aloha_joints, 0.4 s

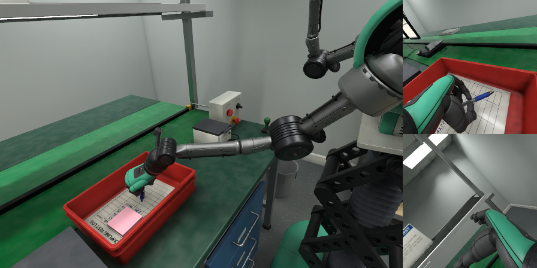R joints 56 21 -15 131 15 -85 109, 506 -111 1401, 68 73 -6, 73 -68 8, 96, tips 15 -12 123, 21 106 124, 4 106 125, -13 107 122, -28 104 102. L joints 38 -5 44 66 164 50 -164, 614 432 806, 27 -23 -93, -65 -76 0, 0, tips 18 -34 106, 19 -54 109, 6 -45 63, -10 -42 56, -22 -42 51. Torso joints 314. Camera 102 727 1300, 54 -68 -48, -80 -59 -7
[0.670, -0.081, 0.771, 1.156, 2.870, 0.866, -2.869, 0.00, 0.018, -0.034, 0.106, 0.019, -0.054, 0.109, 0.006, -0.045, 0.063, -0.010, -0.042, 0.056, -0.022, -0.042, 0.051, 0.978, 0.367, -0.270, 2.286, 0.270, -1.486, 1.906, 1.00, 0.015, -0.012, 0.123, 0.021, 0.106, 0.124, 0.004, 0.106, 0.125, -0.013, 0.107, 0.122, -0.028, 0.104, 0.102, 0.314]

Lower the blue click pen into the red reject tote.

[0.681, -0.056, 0.816, 1.000, 2.859, 0.722, -2.874, 0.00, 0.018, -0.040, 0.103, 0.020, -0.048, 0.105, 0.006, -0.045, 0.063, -0.011, -0.042, 0.056, -0.021, -0.042, 0.051, 0.976, 0.367, -0.269, 2.287, 0.270, -1.484, 1.906, 1.00, 0.015, -0.012, 0.123, 0.021, 0.106, 0.124, 0.004, 0.106, 0.125, -0.013, 0.107, 0.122, -0.028, 0.104, 0.102, 0.314]
